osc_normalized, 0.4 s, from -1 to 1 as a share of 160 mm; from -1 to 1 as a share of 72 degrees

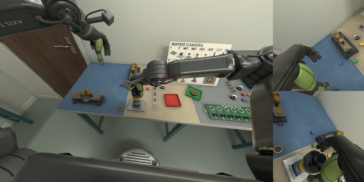R 420 39 161, 0 1 -100, 82 57 1, 72, tips 15 4 124, 24 90 126, 6 90 126, -10 40 61, -22 39 55. L 482 200 313, 0 0 -100, -100 1 0, 63, tips 15 -7 125, 24 -85 126, 6 -86 126, -10 -41 66, -22 -39 60. Base. Head 6 50. Camera 100 9 545, 63 6 -77, 10 -99 0

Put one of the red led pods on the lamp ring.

[0.109, -0.158, 0.164, 0.000, 0.000, 0.000, -0.49, 0.000, 0.000, 0.000, 0.000, 0.000, 0.000, 0.000, 0.000, 0.000, 0.000, -0.001, 0.009, 0.000, 0.001, 0.010, 0.000, 0.000, 0.000, 0.000, 0.000, 0.000, -0.32, 0.000, 0.000, 0.000, 0.000, 0.000, 0.000, 0.000, 0.000, 0.000, 0.000, 0.000, 0.000, 0.000, 0.000, 0.000, 0.000, 0.000, 0.000, 0.000, 0.000]
